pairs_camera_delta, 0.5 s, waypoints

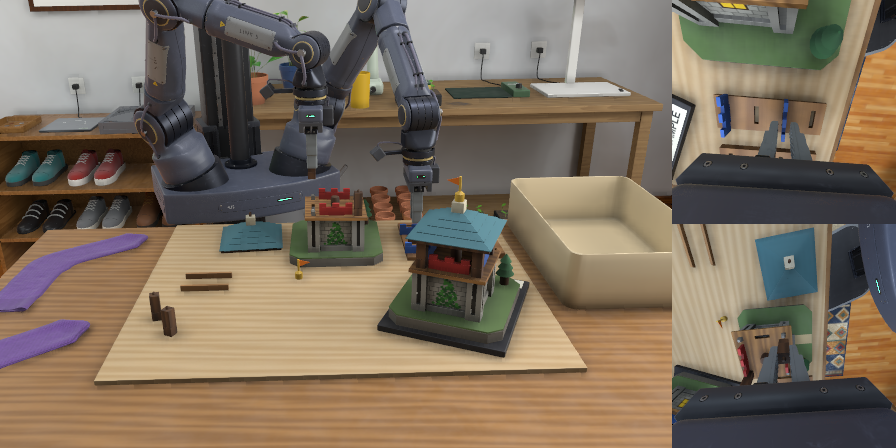R -49 -132 1339, 1 92 39, -2 -39 92, 15. L 174 -19 1405, 2 92 38, -2 -38 92, 16. Base. Camera 588, -2 -92 -38

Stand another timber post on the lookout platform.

R: position x=+1 y=+5 z=+2 rotation rx=+0.4 ry=+0.0 rz=-0.3 grip=-15 | L: position x=-1 y=+1 z=-1 rotation rx=+0.0 ry=+0.0 rz=-0.1 | base forward=+0 left=+0 turn_left=+0.0
